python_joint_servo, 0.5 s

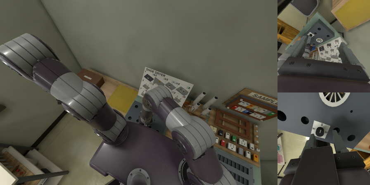R joints -58 54 33 90 1 3 28, 241 102 104, 0 1 -100, 49 -87 0, 51. L joints 85 18 22 114 22 50 -158, 144 436 352, 25 -37 -89, 82 57 -1, 94. Torso joints 886. Base. Camera 2 35 967, 47 24 -85, 45 -89 0
right.servo_j([-1.012, 0.938, 0.584, 1.562, 0.013, 0.047, 0.486])
right.gripper.move(0.051)
left.servo_j([1.485, 0.309, 0.383, 1.987, 0.377, 0.866, -2.750])
left.gripper.move(0.094)
torso.move(0.886)
base.move(0.000, 0.000, 0.000)

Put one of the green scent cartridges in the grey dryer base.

right.servo_j([-0.712, 0.624, 1.017, 1.523, -0.110, -0.028, 0.401])
right.gripper.move(0.045)
left.servo_j([1.485, 0.350, 0.308, 2.031, 0.381, 0.856, -2.755])
torso.move(0.885)
